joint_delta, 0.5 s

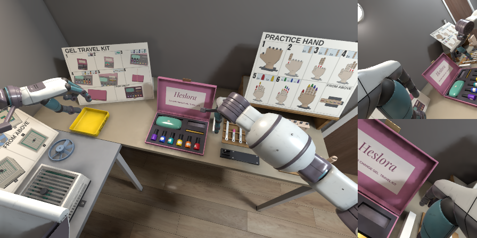R joints 45 34 -58 110 15 -81 60, 627 -62 78, -1 0 -100, 100 0 -1, 74, tips 21 -6 153, 21 122 155, 8 54 92. L joints 107 111 -118 125 128 -20 -60, 441 456 265, 35 -24 -91, -75 51 -42, 19, tips 21 -30 153, 23 -85 155, 8 -54 93. Torso joints 553. Base. Head 13 54. Camera 120 16 743, 57 13 -81, 22 -98 0

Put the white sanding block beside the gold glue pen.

R507499493493503507500499t501500500i500500500m500500500 L501501501501500500500499t500500500i500501500m500499500 B500500500
